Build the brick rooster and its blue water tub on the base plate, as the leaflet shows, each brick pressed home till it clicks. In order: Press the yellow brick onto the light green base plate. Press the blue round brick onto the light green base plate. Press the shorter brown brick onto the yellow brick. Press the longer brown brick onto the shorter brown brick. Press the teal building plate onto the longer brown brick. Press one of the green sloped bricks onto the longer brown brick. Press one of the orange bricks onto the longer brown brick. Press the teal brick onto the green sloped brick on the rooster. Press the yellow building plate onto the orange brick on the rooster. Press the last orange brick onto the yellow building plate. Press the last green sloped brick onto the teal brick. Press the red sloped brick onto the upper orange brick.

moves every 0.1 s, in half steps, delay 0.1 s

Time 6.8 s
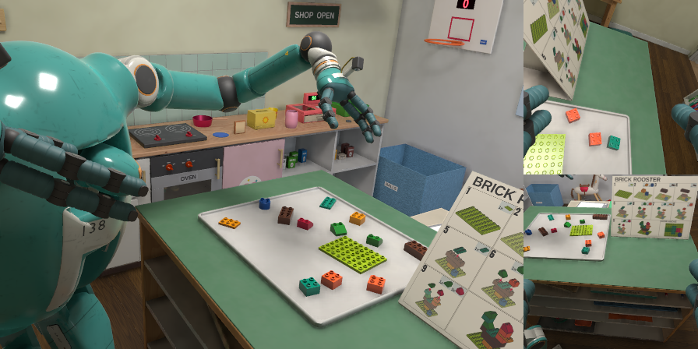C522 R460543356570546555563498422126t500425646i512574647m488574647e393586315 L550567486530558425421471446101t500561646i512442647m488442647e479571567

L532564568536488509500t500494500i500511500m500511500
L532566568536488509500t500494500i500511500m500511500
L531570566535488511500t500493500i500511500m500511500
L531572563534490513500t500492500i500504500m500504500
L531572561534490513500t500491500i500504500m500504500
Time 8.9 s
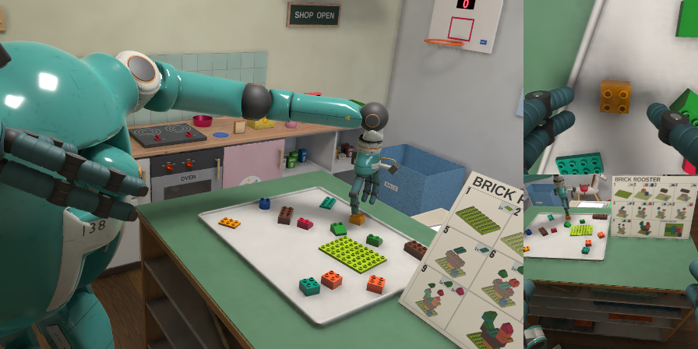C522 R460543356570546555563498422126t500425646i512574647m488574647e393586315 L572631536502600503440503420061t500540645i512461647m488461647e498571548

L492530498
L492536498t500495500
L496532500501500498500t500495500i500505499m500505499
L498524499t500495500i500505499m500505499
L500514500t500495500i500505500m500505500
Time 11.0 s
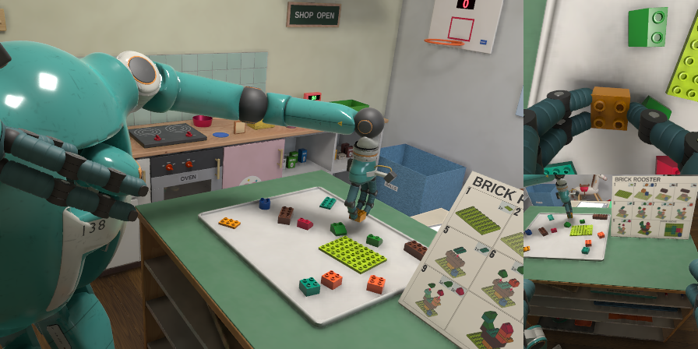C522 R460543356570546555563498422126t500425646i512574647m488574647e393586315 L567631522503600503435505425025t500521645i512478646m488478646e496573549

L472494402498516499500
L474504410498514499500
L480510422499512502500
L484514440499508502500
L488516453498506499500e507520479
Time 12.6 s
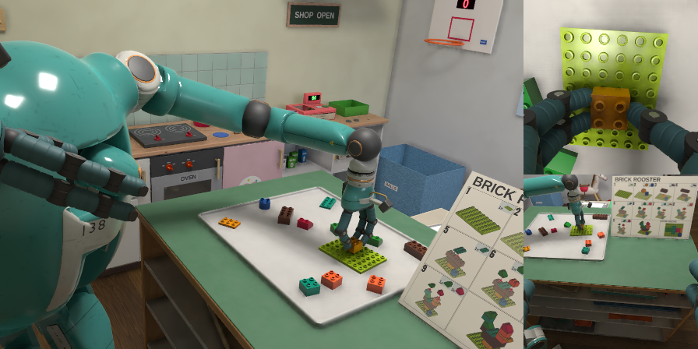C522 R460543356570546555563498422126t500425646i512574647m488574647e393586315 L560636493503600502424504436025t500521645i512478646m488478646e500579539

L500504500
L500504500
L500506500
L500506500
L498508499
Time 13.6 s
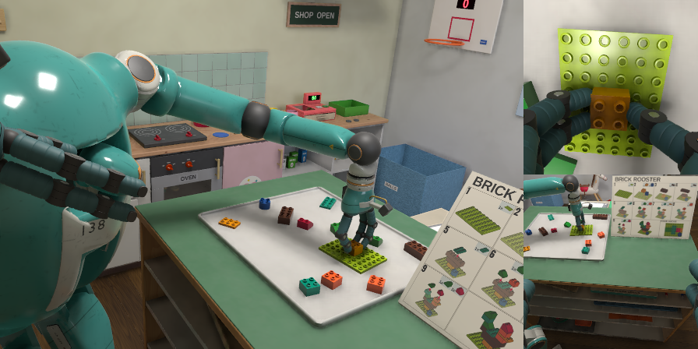C522 R460543356570546555563498422126t500425646i512574647m488574647e392586315 L560637493504600502424504436025t500520644i512478646m488478646e500580539

L497522501499500502500
L496524503
L496524503503500499500t500473488
L496524503505500496500t500472487
L496518503
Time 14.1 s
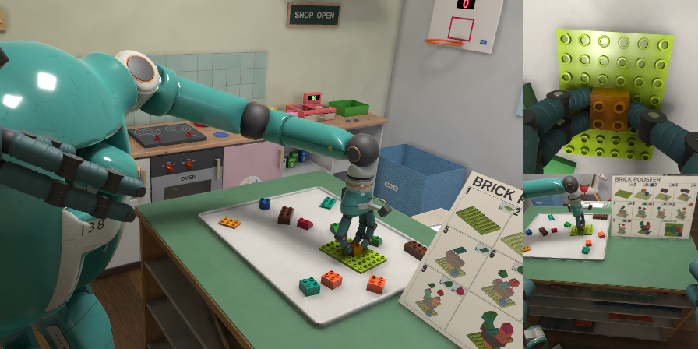C522 R460543355570546555563498422126t500425646i512574647m488574647e392586315 L560638493506600502424506436025t500520644i512478646m488478646e499580539

L498512504501500503500
L499506502500500504500
L499502502500500504500
hold
hold
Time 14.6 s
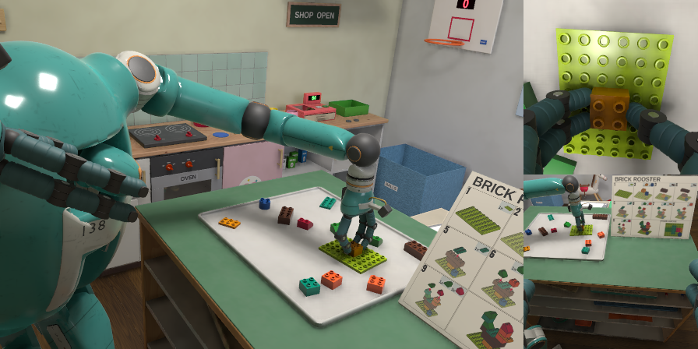C522 R460543356570546555563498422126t500425646i512574647m488574647e393586315 L560638493504600502423505436025t500520644i512478646m488478646e500580539

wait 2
L499502502t500485495i500512497m500512497
L499500502t500499500i500501500m500501500
Lt500501500i500499500m500499500
L500498500t500502500i500497500m500497500
L500484500t500503500i500497500m500497500
L498468504500496500500t500508500i500492500m500492500
L488458514500482500500t500516500i500486500m500486500
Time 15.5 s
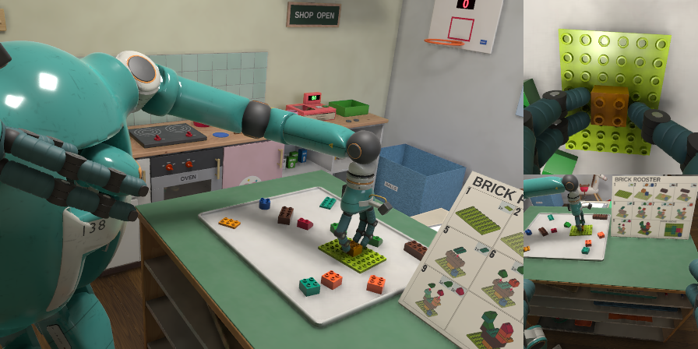C522 R460542356570546555563498422126t500425646i512574647m488574647e393586315 L560635493504600503424505436033t500524645i512474647m488474647e500579539

L477460527500468500500m500488500
L469470534500452500500
L467480537499442502500e477502535
L466488539499438502500
L466490539499436502500t500501501
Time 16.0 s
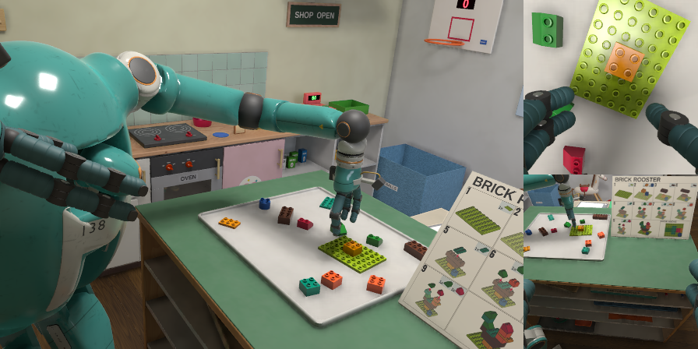C522 R460543356570546555563498422126t500425646i512574647m488574647e393586315 L553627501503600504454504411060t500539645i512461647m488461647e496576547

L466488539500436500500
L464492540500436500500
L464494540499436502500
L466494539499436502500
L466494539500436500500
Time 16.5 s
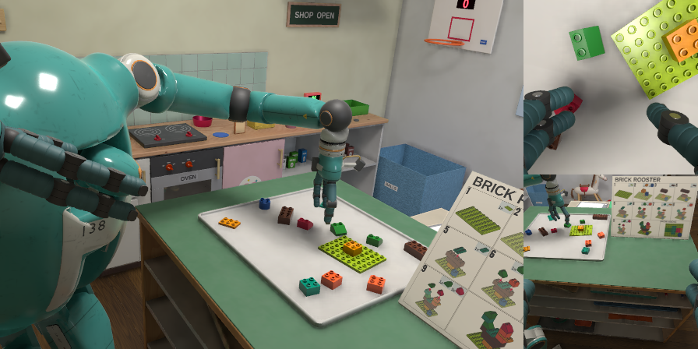C522 R460542356570546555563498422126t500425646i512574647m488574647e393586315 L543624512500600504513504401061t500540646i512461647m488461647e488575558

L464496540500436500500e462496534
L464500540499438502500e464498531
L465502541499438502500e460494533
L465504541500436500500
L465500541500436500500
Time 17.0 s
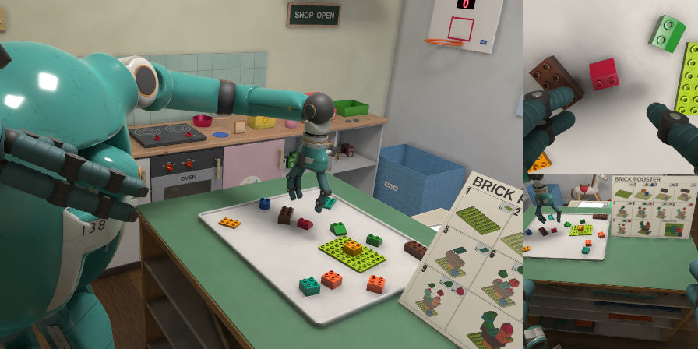C522 R460543356570546555563498422126t500425646i512574647m488574647e393586315 L534624523498600503566503425061t500540646i512461647m488461647e478573567

L464504540499436502500
L464506540500436500500
L465508541500436500500e452498527
L466510539500436500500
L466512539499438502500
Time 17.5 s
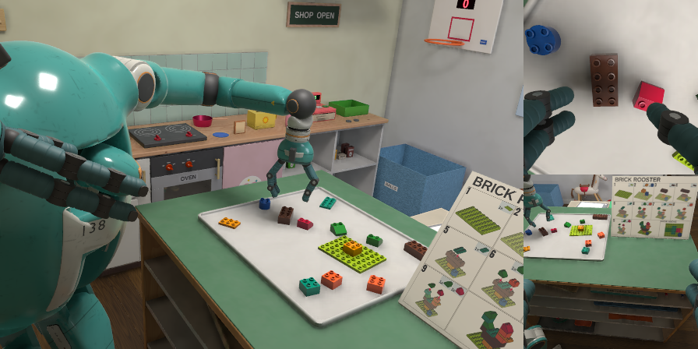C522 R460543356570546555563498422126t500425646i512574647m488574647e393586315 L524625534497600501597503476061t500540646i512461647m488461647e466570575

L466512539500438500500
L466514539500436500500
L466514539500436500500
L468514535500444500500
L473514531500452500500
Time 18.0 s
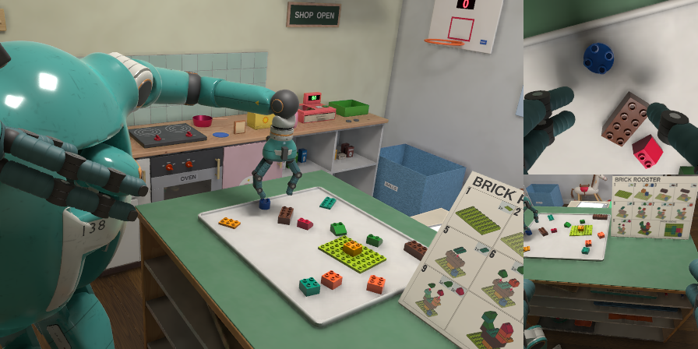C522 R460543356570546555563498422126t500425646i512574647m488574647e393586315 L515629544497600499594503534061t500540646i512461647m488461647e453572581

L477514527500460500500e464522504
L479516523500468500500
L485514517500480500500
L489510512500488500500
L495506506
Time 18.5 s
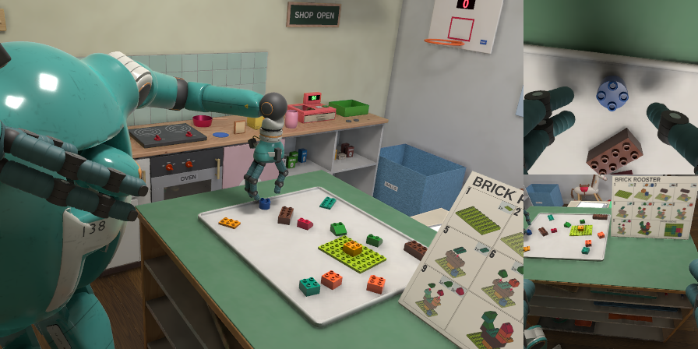C522 R460542356570546555563498422126t500425646i512574647m488574647e393586315 L509632550498600498580503560061t500540646i512461647m488461647e443576582

hold
hold
L503512499t500496500i500504500m500504500
L503524499499502502500t500495500i500505500m500505500
L503528499t500495500i500505500m500505500
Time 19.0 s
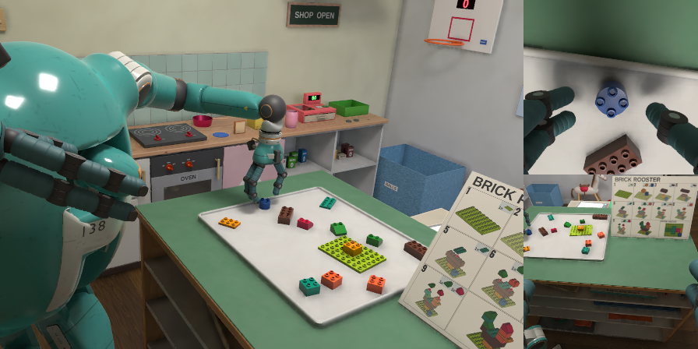C522 R460543356570546555563498422126t500425646i512574647m488574647e393586315 L509635551498600498579503561058t500538646i512462647m488463647e442577582

L502524501t500494500i500505500m500505500
L500518500t500494500i500505500m500505500
L500510500t500494500i500505500m500505500
Lt500494500i500506500m500506500
Lt500494500i500506500m500506500
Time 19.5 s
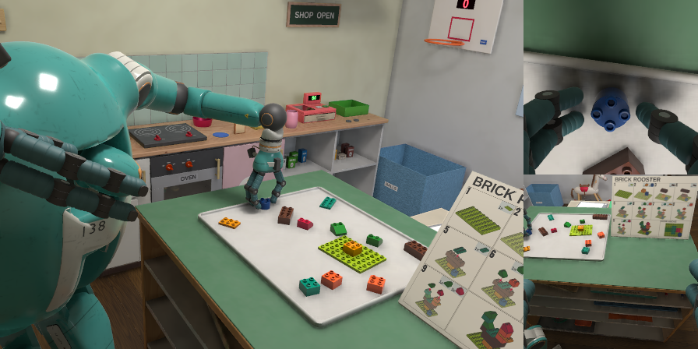C522 R460543356570546555563498422126t500425646i512574647m488574647e393586315 L509639551497600498579504561043t500530646i512470647m488470647e442579581

Lt500494500i500506500m500506500
L500500500t500494500i500506500m500506500
Lt500494500i500506500m500506500
Lt500494500i500506500m500506500
Lt500499500i500506500m500503500
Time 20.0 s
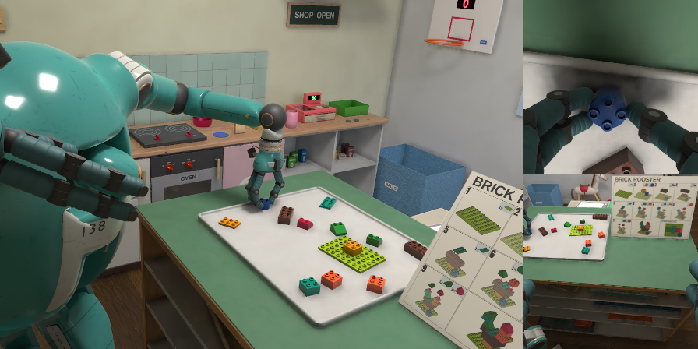C522 R460543356570546555563498422126t500425646i512574647m488574647e393586315 L509639551497600498579504561026t500521646i512478647m488478647e442579581

Lt500493497i500505498m500505498
L501500498t500481492i500513495m500514495
L502486496500502500500t500471485i500520491m500521491
L507470490500504500500t500470485i500522491m500523491
L521462473500508500500i500523491
L534462452500514500500m500523491
L550468429502522501500
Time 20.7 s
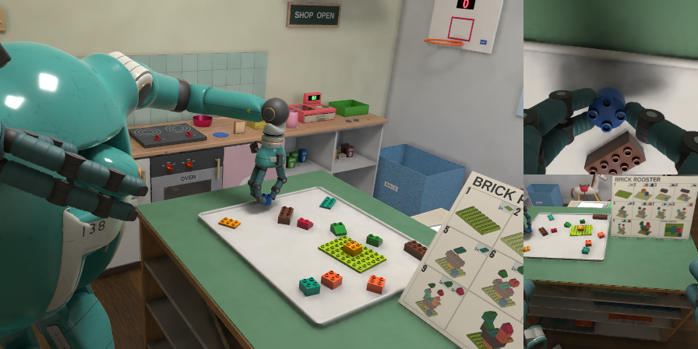C522 R460542356570546555563498422126t500425646i512574647m488574647e393586315 L512634548497600498581503558022t500519645i512480647m488480646e446577581

L564474411502526501500e601500462
L572480404500528500500e605514449
L572484400500530500500e604516439
L571490402500530500500e602506433
L572490400500530500500e597502426
